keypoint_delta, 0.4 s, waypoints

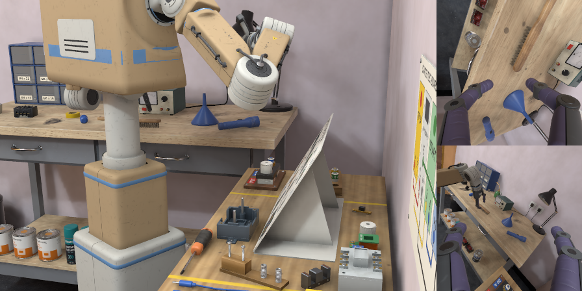R 48 125 1586, -35 14 93, 84 -39 38, 126, tips 0 -74 146, 0 74 147. L -275 358 2005, 12 82 56, -29 -51 81, 49, tips 0 33 146, 0 -32 147. Base. Camera 578, 0 26 97, 100 2 0

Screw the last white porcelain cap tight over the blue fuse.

R499500501501500499501500499 L500500501498498503500503496t500500500i500500500 B501507587
